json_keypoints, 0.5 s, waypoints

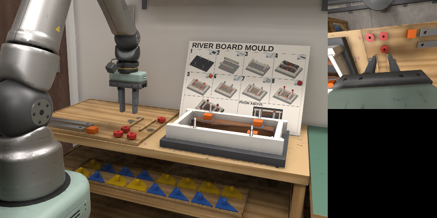R 489 2 87, 1 0 -100, 2 100 0, 34. Base. Camera -430 -472 375, 90 35 -27, 36 -93 2
{"arm": {"points": [488.5, 2.3, 207.2, 488.7, -25.1, 87.3, 489.6, 28.9, 87.1]}, "base": [0.0, 0.0, 0.000]}

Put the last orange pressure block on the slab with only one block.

{"arm": {"points": [438.1, 102.2, 179.7, 437.5, 75.6, 59.6, 438.8, 129.5, 59.7]}, "base": [0.0, -0.2, 0.000]}
